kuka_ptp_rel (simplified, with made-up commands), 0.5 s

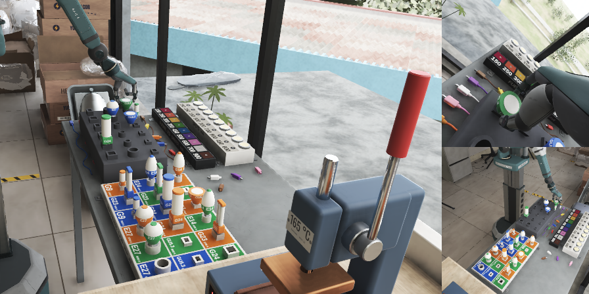R joints -87 65 86 -8 0, 78 640 135, 0 0 -100, 5 100 0, 30, tips 15 15 124, 16 77 125, 6 44 72. Torso joints 937. Base. Camera 1817 155 787, -79 44 -42, 44 89 10

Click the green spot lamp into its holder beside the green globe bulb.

PTP_REL {A1 -0.04, A2 -6.14, A3 3.87, A4 2.26, A5 0.03}
GRIP(15.8)
SET_thumb({thumb_x 0.1, thumb_y 1.7, thumb_z -0.2})
SET_index({index_x 0.2, index_y -1.5, index_z -1.2})
SET_middle({middle_x 0.0, middle_y 0.1, middle_z -4.6})
